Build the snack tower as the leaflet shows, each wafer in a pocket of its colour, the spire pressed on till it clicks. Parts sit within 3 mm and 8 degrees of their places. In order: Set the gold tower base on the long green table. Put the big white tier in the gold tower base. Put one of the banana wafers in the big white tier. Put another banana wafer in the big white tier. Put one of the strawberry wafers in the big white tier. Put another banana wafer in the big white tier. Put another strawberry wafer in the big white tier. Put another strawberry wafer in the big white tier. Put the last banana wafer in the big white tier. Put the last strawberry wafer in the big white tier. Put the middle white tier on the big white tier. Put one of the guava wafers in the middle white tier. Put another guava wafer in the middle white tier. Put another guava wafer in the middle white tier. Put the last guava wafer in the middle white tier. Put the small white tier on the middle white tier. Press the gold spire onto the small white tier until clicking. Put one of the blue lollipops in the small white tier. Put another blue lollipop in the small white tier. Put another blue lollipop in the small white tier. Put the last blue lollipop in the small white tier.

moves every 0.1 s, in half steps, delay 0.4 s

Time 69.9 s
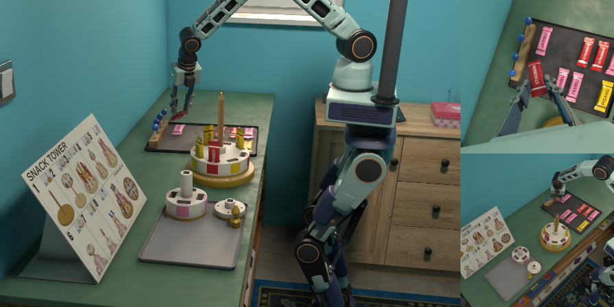C522 R454639710489597520583498556035e532519696

R560492381470446445500
R550520412479458452500
R533546452489472466500
R518540481494486479500
R508518493
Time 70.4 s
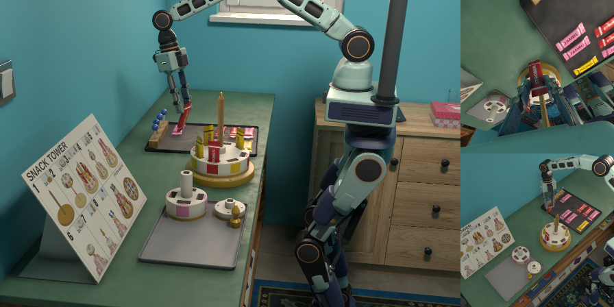C522 R463628676535593486541499591035e519540699

hold
hold
R498508499
R497516497
R497520497
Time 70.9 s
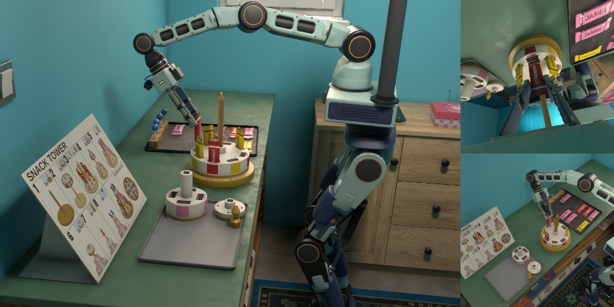C522 R469634666556582487523499597035e513557693

R498522499
R500528500
R500534500
R500538500
R500536500
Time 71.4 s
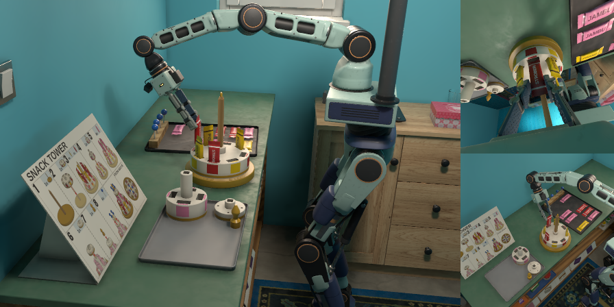C522 R468638665556582487523499597035e513561692

R500528500
R500520500
R500510500
R500504500
hold
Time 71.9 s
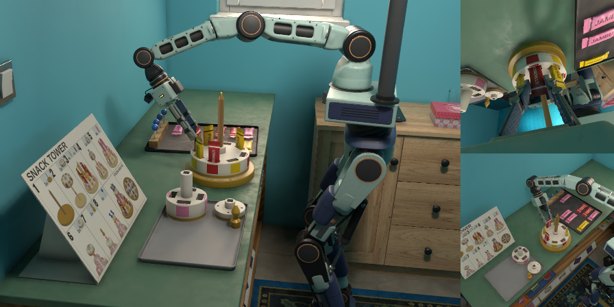C522 R469647665556582487523499597035e512566692

hold
R500504500500498500510
hold
hold
R500498500
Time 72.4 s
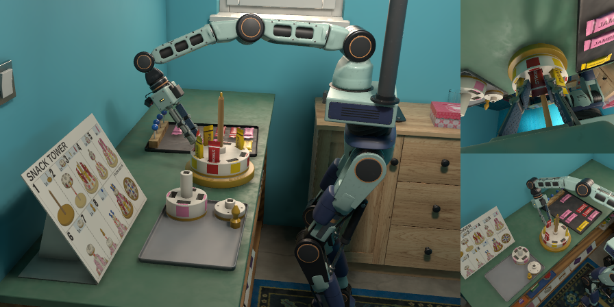C522 R469649665556582487523499597035e512567692

R500482500
R500456500
R499436502502504504500
R498428506502510510500
R497442523505520517500
